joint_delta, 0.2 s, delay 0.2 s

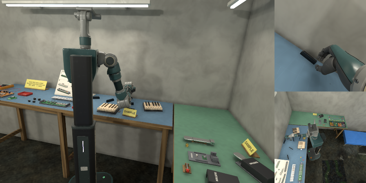R joints 0 18 13 100 8 -46 12, 560 -367 73, 36 -10 -93, 88 -28 37, 21, tips 15 29 124, 24 65 125, 6 65 125, -10 40 66, -21 39 59. Torso joints 830. Base. Camera -1089 -217 590, 95 -13 -28, -12 -99 5

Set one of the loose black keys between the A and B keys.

R571440523419363532554500t500500500i501499500m500500500r500500500l500500500 B500500500
